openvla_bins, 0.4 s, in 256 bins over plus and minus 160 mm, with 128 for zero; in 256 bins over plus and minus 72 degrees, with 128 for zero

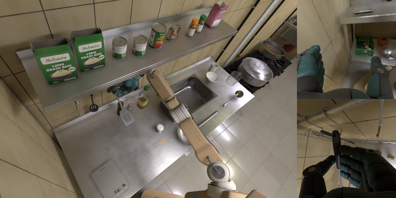R -207 -63 1024, -77 43 47, 45 -14 88, 12, tips 0 -48 181, 43 -10 168, 14 -10 168, -14 -10 168, -43 -10 168. L 3 978 937, -79 -28 55, 61 -49 62, 156, tips 0 97 180, 43 -93 183, 14 -93 183, -14 -93 183, -43 -93 183. Camera 2130, 18 -55 -81

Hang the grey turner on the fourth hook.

126 130 131 131 132 128 0 128 128 128 128 128 128 128 128 128 128 128 128 128 128 128 128 128 128 128 128 128 255 128 128 128 128 128 128 128 128 128 128 128 128 128 128 128
